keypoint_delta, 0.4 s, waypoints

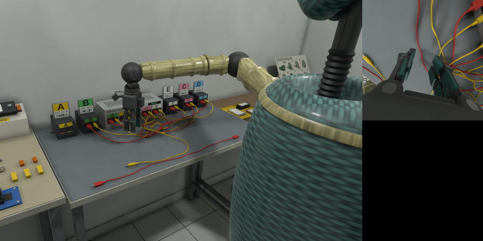R -182 514 1059, -1 100 0, 27 0 96, 44. Base. Camera 598, 2 41 91, 100 -6 0

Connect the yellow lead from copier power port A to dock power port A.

R520509418530499496472500499 B500500500
